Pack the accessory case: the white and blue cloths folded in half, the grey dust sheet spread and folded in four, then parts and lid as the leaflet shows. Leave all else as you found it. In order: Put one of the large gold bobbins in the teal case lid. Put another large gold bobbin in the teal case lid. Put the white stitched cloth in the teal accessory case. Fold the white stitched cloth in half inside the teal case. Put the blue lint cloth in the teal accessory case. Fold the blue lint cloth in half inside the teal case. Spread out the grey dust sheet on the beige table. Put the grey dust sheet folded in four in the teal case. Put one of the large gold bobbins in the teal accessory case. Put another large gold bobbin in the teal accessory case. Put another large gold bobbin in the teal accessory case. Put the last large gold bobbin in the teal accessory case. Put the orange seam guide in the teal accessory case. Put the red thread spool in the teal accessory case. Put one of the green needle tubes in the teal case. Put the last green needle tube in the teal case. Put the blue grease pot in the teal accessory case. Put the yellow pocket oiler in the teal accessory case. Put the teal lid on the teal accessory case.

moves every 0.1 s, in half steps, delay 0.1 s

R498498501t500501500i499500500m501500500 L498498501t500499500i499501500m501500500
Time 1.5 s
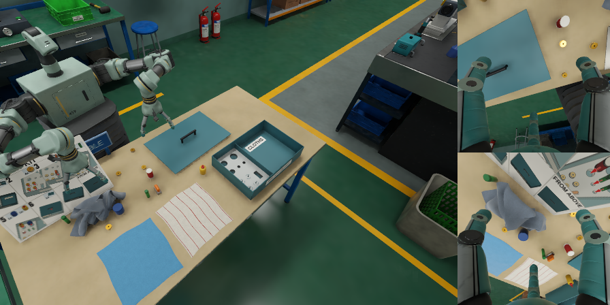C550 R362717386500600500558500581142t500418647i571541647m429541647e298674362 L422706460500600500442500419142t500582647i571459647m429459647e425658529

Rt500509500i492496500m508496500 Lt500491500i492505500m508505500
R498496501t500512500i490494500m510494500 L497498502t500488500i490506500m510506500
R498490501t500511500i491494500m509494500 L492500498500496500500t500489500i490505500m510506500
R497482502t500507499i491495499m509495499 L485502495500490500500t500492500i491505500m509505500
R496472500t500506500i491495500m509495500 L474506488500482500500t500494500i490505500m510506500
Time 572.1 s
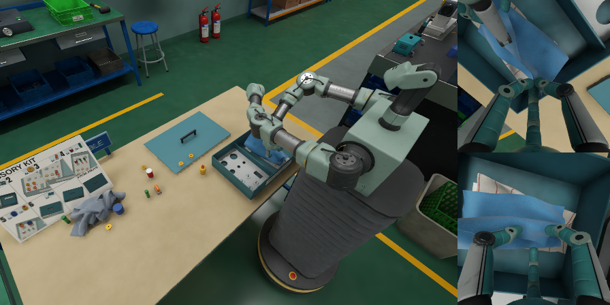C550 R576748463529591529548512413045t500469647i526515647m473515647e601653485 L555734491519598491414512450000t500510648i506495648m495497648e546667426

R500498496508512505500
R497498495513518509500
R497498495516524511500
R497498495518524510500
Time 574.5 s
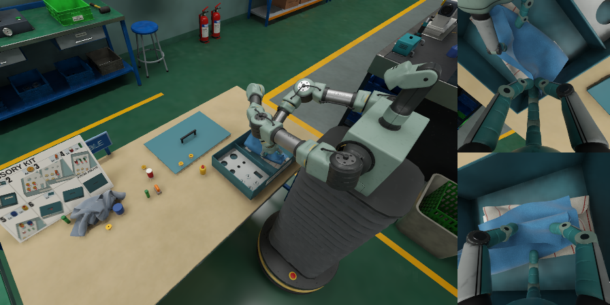C550 R576752467529586542508542409060t500462647i533519647m468519647e600660481 L554734491519598491414512450000t500510648i506495648m495497648e546667426

R515496512
R514494510
R515494509
R515492509
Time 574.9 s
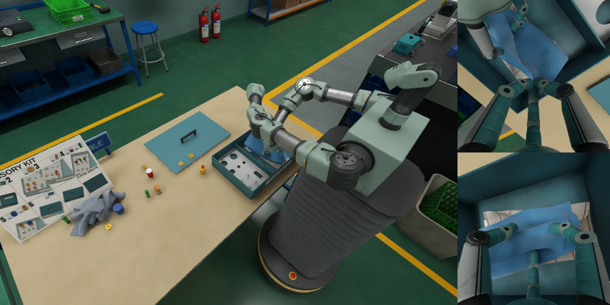C550 R578752469529586542508542409060t500462647i533519647m468519647e601659483 L554734491519598491414512450000t500510648i506495648m495497648e546667426

R514492507
R514492507
hold
R508496502
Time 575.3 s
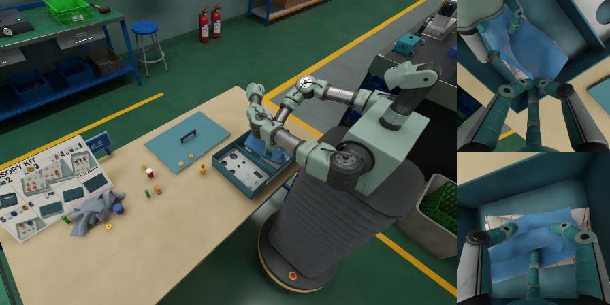C550 R580751471529586542508542409060t500462647i533519647m468519647e603658486 L555734491519598491414512450000t500510648i506495648m495497648e546667426

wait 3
R503496501
hold
R507496503
R509496504
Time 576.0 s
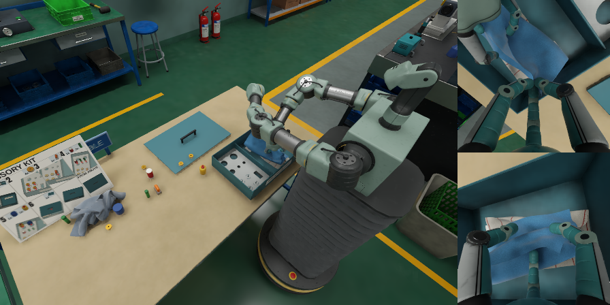C550 R581751471529586542508542409060t500462647i533519647m468519647e603658486 L554734491519598491414512450000t500510648i506495648m495497648e546667426

R512496507
R512496507
R513496509
R514496507
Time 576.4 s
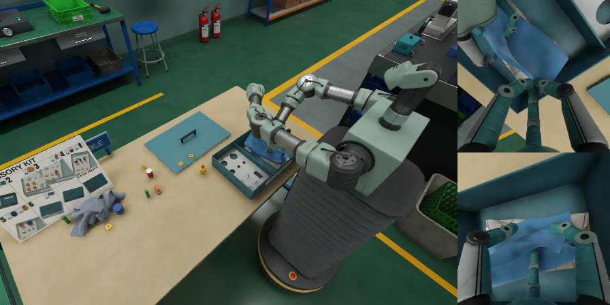C550 R582751472529586542508542409060t500462647i533519647m468519647e604658488 L555734491519598491414512450000t500510648i506495648m495497648e546667426

R514494507
R513494506
R512492507
R512492507
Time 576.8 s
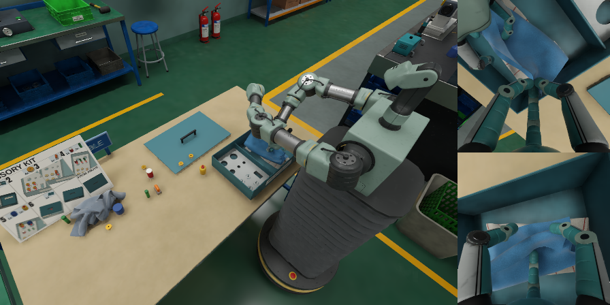C550 R584750474529586542508542409060t500462647i533519647m468519647e605657490 L555734491519598491414512450000t500510648i506495648m495497648e546667426

R512492507
R510494505
R509494504
hold
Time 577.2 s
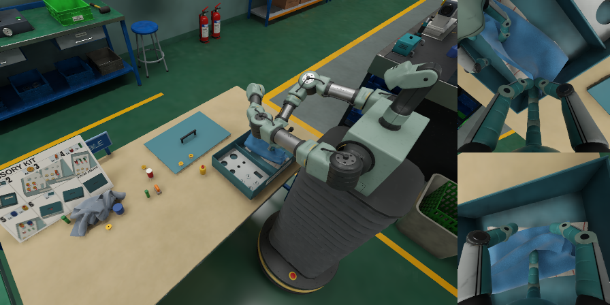C550 R586749475529586542508542409060t500462647i533519647m468519647e607656491 L555734491519598491414512450000t500510648i506495648m495497648e546667426

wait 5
R501498497
hold
hold
R501500497t500505500i495497500m505497500
R498500497
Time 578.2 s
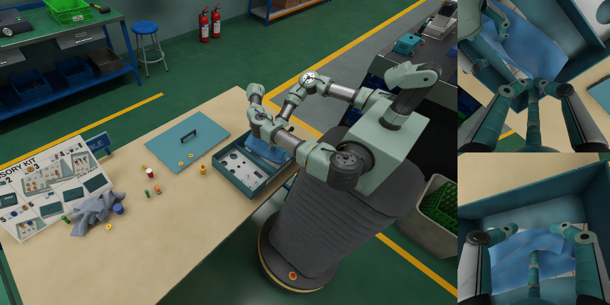C550 R587749475529586542508542409059t500462647i533519647m468519647e607656491 L555734491519598491414512450000t500510648i506495648m495497648e546667426

R497502495t500505500i495497500m505497500
R495502496t500505500i495497500m505497500
R495502496t500505500i495497500m505497500
R495502496t500505500i495497500m505497500
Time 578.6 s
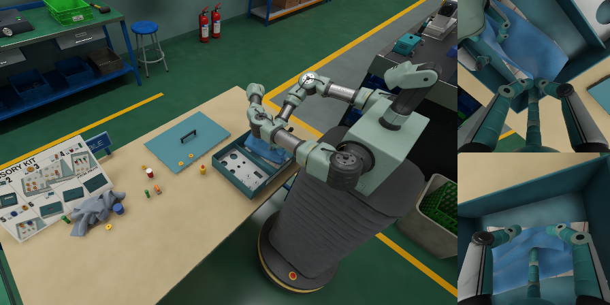C550 R586750475529586542508542409044t500469647i526515647m474515647e606656491 L555734491519598491414512450000t500510648i506495648m495497648e546667426

R497502495t500505500i495497500m505497500
R497502495t500505500i495497500m505497500
R495502496t500505500i495497500m505497500
R495502496t500505500i495497500m505497500
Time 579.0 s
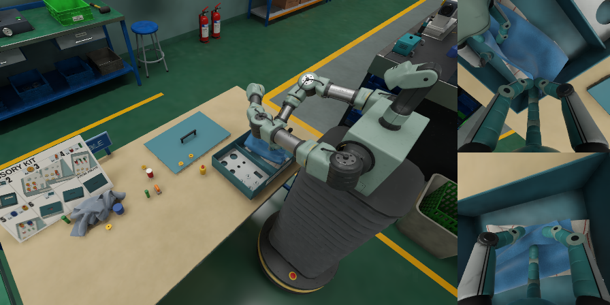C550 R585751474529586542508542409031t500476647i520512647m480512647e606657490 L555734491519598491414512450000t500510648i506495648m495497648e546667426

R494502494t500505500i495497500m505497500
R496502493t500505500i495497500m505497500
R497502495t500505500i494497499m505497499
R497502495t500505500i494497499m505497499
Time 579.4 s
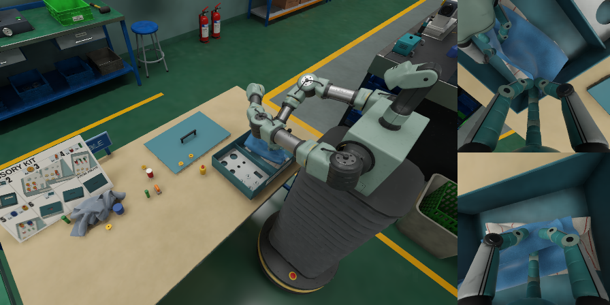C550 R584751474529586542508542409018t500482647i514508647m486508647e605658489 L555734491519598491414512450000t500510648i506495648m495497648e546667426

R495502496t500505500i495497500m505497500
R495502496t500505500i496497500
R495502496t500505500i496497500m504498500
R497502495t500505500i495497500m505497500
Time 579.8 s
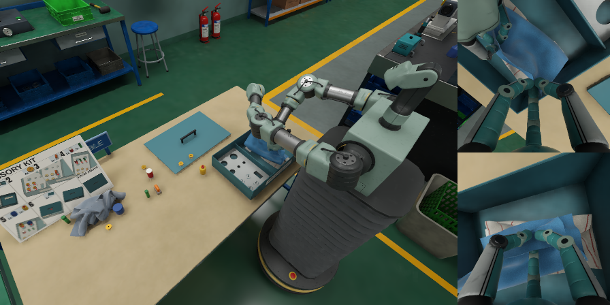C550 R583752473529586542508542409005t500489647i509505647m491505647e604659488 L555734491519598491414512450000t500510648i506495648m495497648e546667426

R497502495t500505500i495497500m505497500
R498502497t500505500i494497499m506497499
Rt500507499i492496498m507496498
Rt500506499m503498498
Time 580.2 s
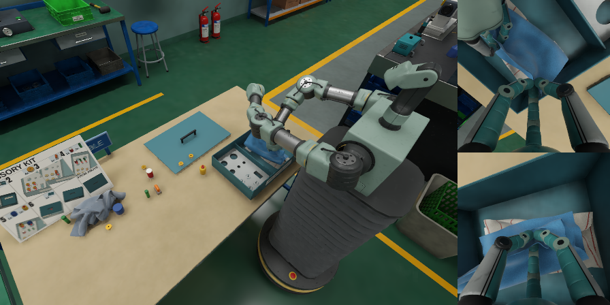C550 R582753473529586542508542409001t500491648i507504649m492504649e604659487 L555734491519598491414512450000t500510648i506495648m495497648e546667426

Rt500508496i490495494m510494494
Rt500513493i484491490m517490490
Rt500515491i481489487m521488487
hold
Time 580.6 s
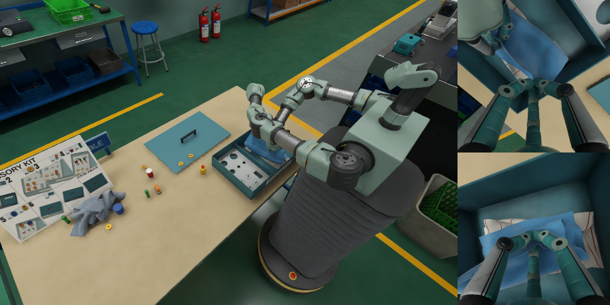C550 R582753473529586542508542409000t500493648i506502649m492505649e604660487 L555734491519598491414512450000t500510648i506495648m495497648e546667426

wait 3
R501496497498500501500
R501492494497498502500
R501488494494498506500
R502482492493496507500 L501496494499502503500
R502478492490494511500 L501496494498502504500
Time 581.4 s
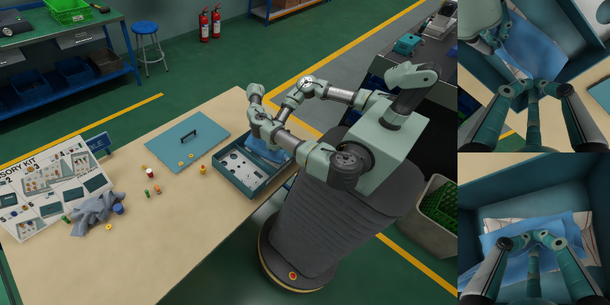C550 R582752472528587541508540409000t500493648i506502649m492505649e604659488 L554734491519598491414512450000t500510648i506495648m495497648e546667426

R502476489489492512500 L501496494499502506500
R501474487487490513500 L501496494499500506500
R501472487486490511500 L503496493499500506500
R501472487486492511500 L501496494499500506500
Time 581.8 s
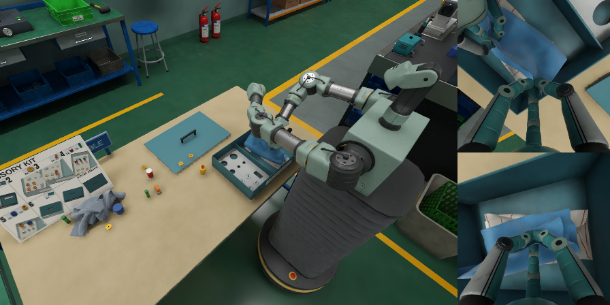C550 R581749471521591537510535407000t500493648i506502649m492505649e608656492 L554734491517598490414509451000t500510648i506495648m495497648e546667426

R501472487486492511500 L501496494499502506500
R501474487487492513500 L501494494499502506500
R500472486487490513500
R501472487489490512500 L501494494498500504500
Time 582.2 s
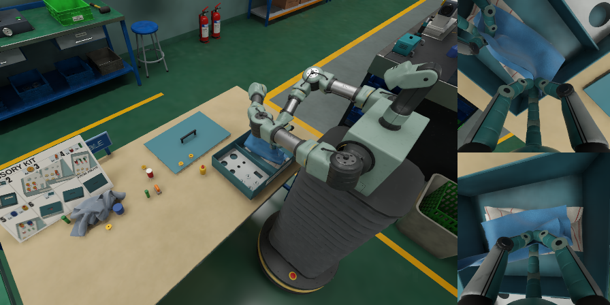C550 R581745468512595530512529405000t500493648i506502649m492505649e612653497 L554734490513598489413506451000t500510648i506495648m495497648e546666426

R500472486489490512500 L500496493
R501472487489490512500 L500496493
R500472486489492512500 L500496493
R500472488489492509500 L500494493
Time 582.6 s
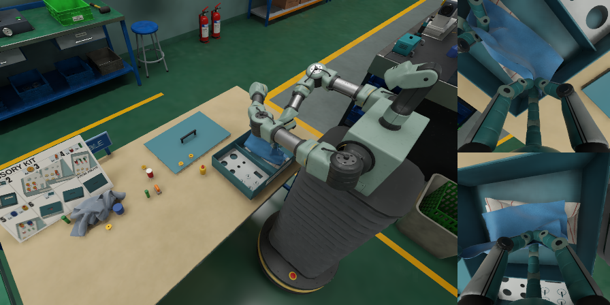C550 R581741466504597524516523404000t500493648i506502649m492505649e616651501 L554733490512599488413504451000t500510648i506495648m495497648e546666426

R499472487489490509500
R500474488490490511500 L500494493
R500474486489490512500
R501474487490492511500
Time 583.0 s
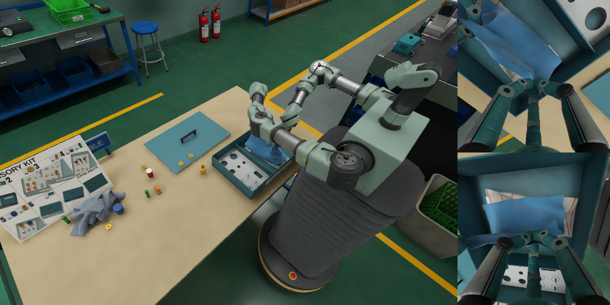C550 R580736464497598518520519404000t500493648i506502649m492505649e620649505 L554733489512599488413504451000t500510648i506495648m495497648e545666426

R501478490491492508500 L501496494
R499482491493494507500
R501488494 L501496494
hold
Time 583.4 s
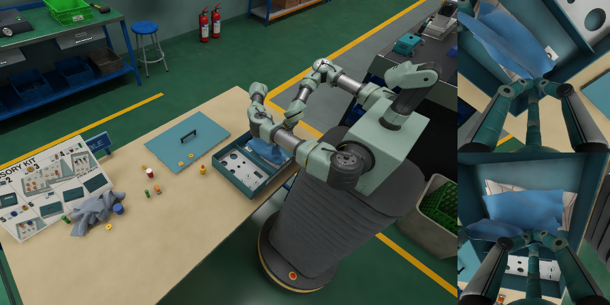C550 R580733463490599513523515404000t500493648i506502649m492505649e623648507 L554733489512599488413504451000t500510648i506495648m495497648e544666426

hold
hold
R501498497
R501498497500498500500
hold
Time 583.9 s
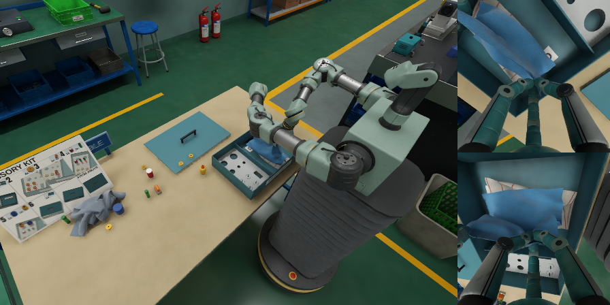C550 R580732462489599512524514404000t500493648i506502649m492505649e624648508 L554733489512599488413504451000t500510648i506495648m495497648e544666425

R501498497500496500500
R501498497502492499500
R502496499502484499500
R502496499506474498500
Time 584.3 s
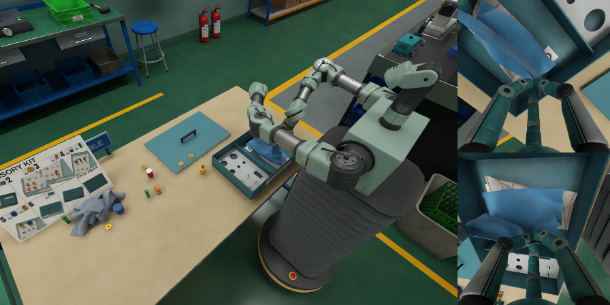C550 R580732462489599512527514405000t500493648i506502649m492505649e624648508 L554733489512599488413504451000t500510648i506495648m495497648e544666425

R502496499506466498500
R502496499508460497500
R502496499507458496500e489474490
R502496499507456496500
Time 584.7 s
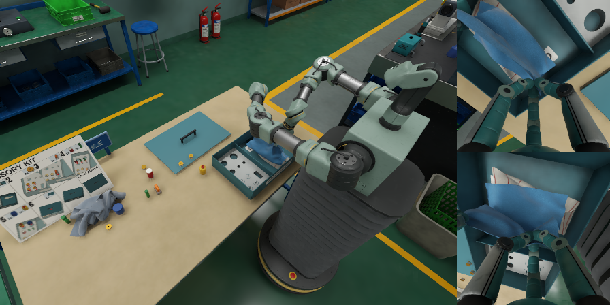C550 R580732463488598513545517412000t500493648i506502649m492505649e623646507 L554733489512599488413504451000t500510648i506495648m495497648e544666425

R502496499508456495500
R502496499508456495500
R502496499508458497500
R503496498507458496500
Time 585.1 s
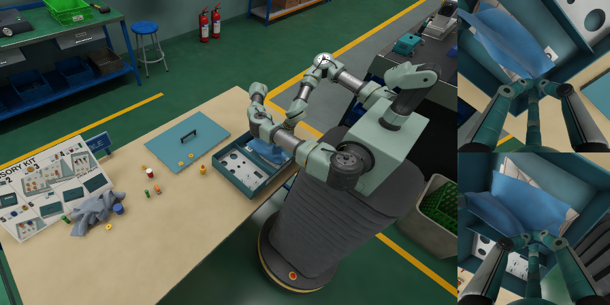C550 R579732463488598514566519427000t500493648i506502649m492504649e621641506 L554733489512599488413504451000t500510648i506495648m495497648e544666425

R503496498507458496500
R503496498507456496500
R502496499508458497500
R502498499508464497500
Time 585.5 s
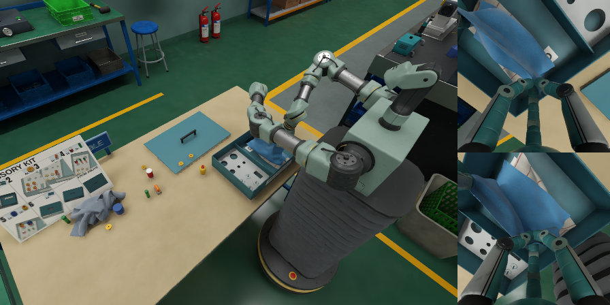C550 R580732463486598515582519447000t500493648i506502649m492504649e620638505 L554733489512599488413504451000t500510648i506495648m495497648e544666425

R502496499506472498500
R502498499503482498500
hold
hold
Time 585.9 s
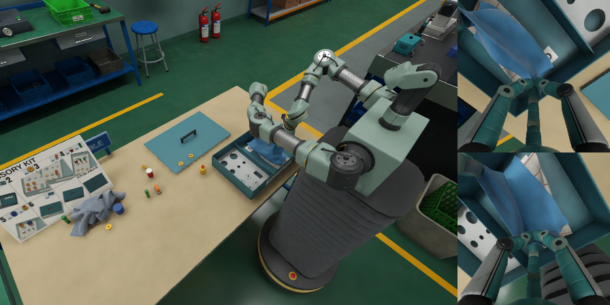C550 R580732463485598515590520461000t500493648i506502649m492504649e619636504 L554733489512599488413504451000t500510648i506495648m495497648e544666425

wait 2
R502496496
R501496494 L500496496
R496496490 L496496490
R491498487 L490496485
R485498481 L484496479
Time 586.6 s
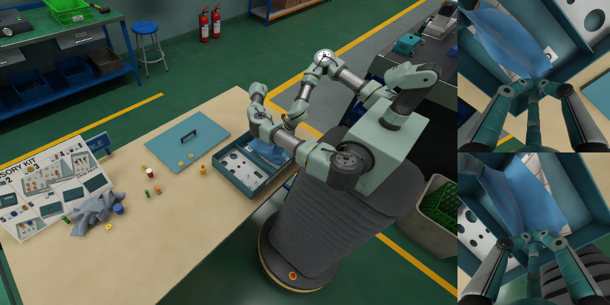C550 R580732463485598515590520461000t500493648i506502649m492504649e619636503 L553733488512599488413504451000t500510648i506495648m495497648e544666425

R479498475 L480496472
R476498470 L476496470
R475500468 L475496468
R475502468 L475500468
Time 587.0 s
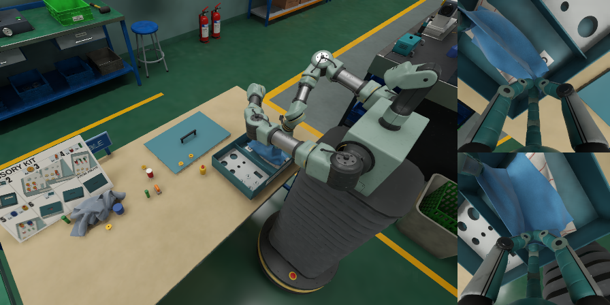C550 R576732459486598515590519461000t500493648i506502649m492504649e616637501 L550733485512599488413504451000t500510648i506495648m495497648e540666422

R475504468 L475504468
R473508470e473512472 L475508468
R475512468e472514471 L475512468
R476516470e472514471 L476514470
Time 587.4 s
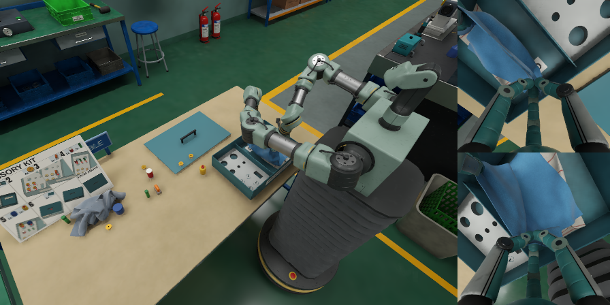C550 R572733455486598515590519461000t500493648i506502649m492504649e611638496 L545733480512599488413504451000t500510648i506495648m495497648e535666417

R478516473e477516475 L477514472
R486512483e486514485 L485512481
R498510494e496514498 L496512490500502500500
R513504506498502501500e510510512 L512506507e515512512
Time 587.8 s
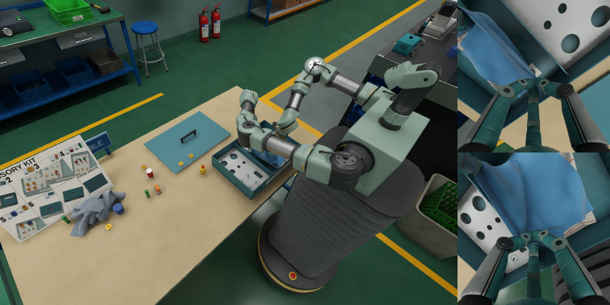C550 R567736450486598515590519461000t500493648i506502649m492504649e607640492 L541736476512599488413504451000t500510648i506495648m495497648e532668413

R523500518 L523502518500504500500
R532502527498504501500 L532504525500504500500
R535496532 L534502528
R535496532498504501500 L534500531503504501500
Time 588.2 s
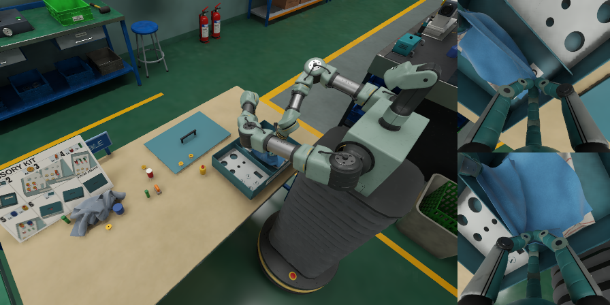C550 R570737452485598515590519460000t500493648i506502649m492504649e609641494 L544738478512598488412505452000t500510648i506495648m495497648e534670415

R534502531498504501500 L533508529
R534508528497506502500 L532514527504504502500
R533512529495506503500 L531516526
R532516527494506502500 L532520525505504504500
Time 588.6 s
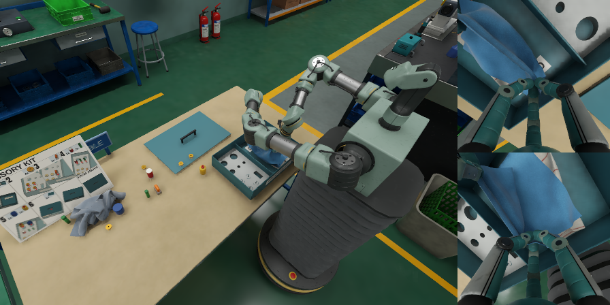C550 R575737458485598514588520458000t500493648i506502649m492504649e614641500 L549739483512599488411505454000t500510648i506495648m495497648e539670420

R532516527492506503500 L533520526
R531516526492506503500 L531522526505504504500
R532516527492506503500 L531522526
R528518525494506502500 L527524523503502505500
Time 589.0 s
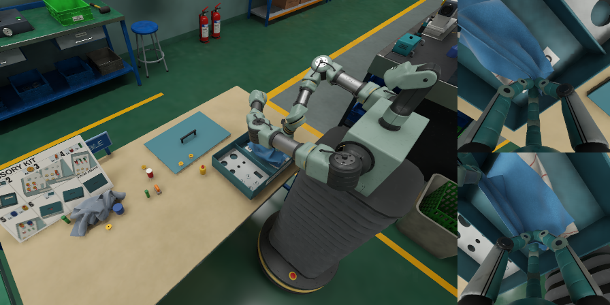C550 R581740462484598510586519453000t500493648i506502649m492504649e622644506 L554743488510599490410505456000t500510648i506495648m495497648e545673424

R527520523494506502500 L527526521503504505500
R523522521493508504500 L522528517503504505500
R521522518493508504500 L519530514503504505500
R520524516492508503500e533522519 L518530513503504505500
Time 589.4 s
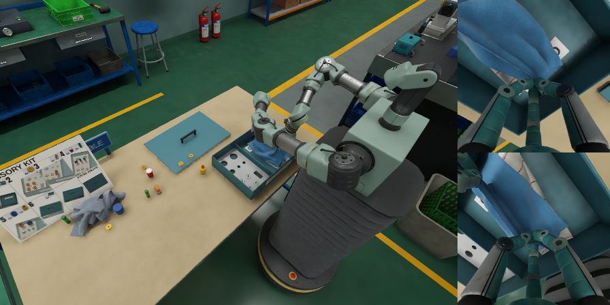C550 R585744467483598507584518450000t500493648i506502649m492504649e629648511 L558748492507599492409503458000t500510648i506495648m495497648e551675427

R518524517492508503500 L516530511503504505500
R517524515492508503500 L515530509500504504500
R517524515492508503500 L514528507500504504500
R513518513494506502500 L514524507500504504500
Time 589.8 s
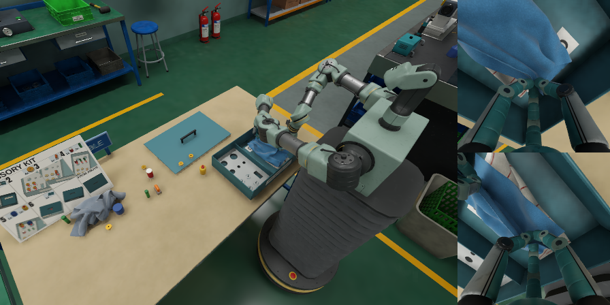C550 R588748470481598503581517445000t500493648i506502649m492504649e635652514 L561753494504600493408501460000t500510648i506495648m495497648e556678430

R511514510496506500500 L512520504502504503500
R507508503
R504504500498502501500 L503504498
R501500497
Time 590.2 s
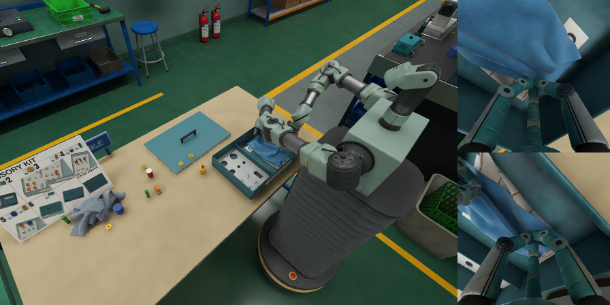C550 R590751472481598501579516441000t500493648i506502649m492504649e639655516 L563758496503600493408500462000t500510648i506495648m495497648e561679432

hold
hold
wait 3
L498496494
hold
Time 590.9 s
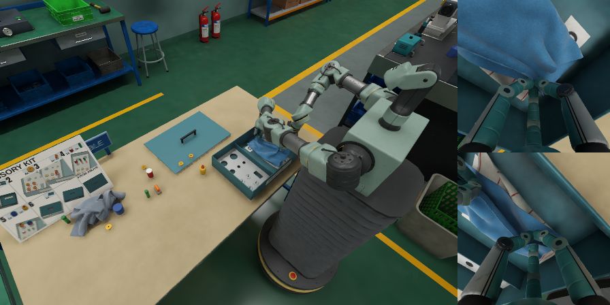C550 R590752472480598500579516441000t500493648i506502649m492504649e640656516 L563758496502600493407500462000t500510648i506495648m495497648e562680432

hold
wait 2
R501498497502502499500
R503498498502508499500 L502496496503500501500
R504498500503514498500 L503496498504498500500
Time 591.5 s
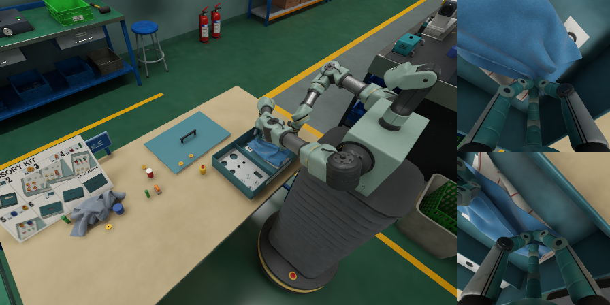C550 R590752472480598500579516441000t500493648i506502649m492504649e640656516 L563758496502600493408500462000t500510648i506495648m495497648e562680432

R508500502502518496500 L504498500506498498500
R508500502502520496500 L506498501507498496500
R508502502502522496500 L506500501507498496500
R508500502502522496500 L506500501507498496500
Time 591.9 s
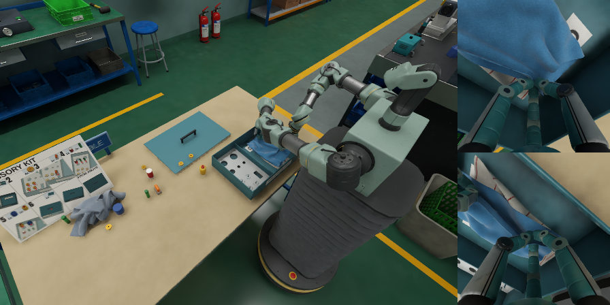C550 R591752473482598503574516434000t500493648i506502649m492504649e639657516 L563758497503600496408501461000t500510648i506495648m495497648e560680431

R508500502502522496500 L507500500507498496500
R508500502504522495500 L507500500507498496500
R509502504504522495500 L506498501507498496500
R509502504504522495500e492504495 L506498501508498497500
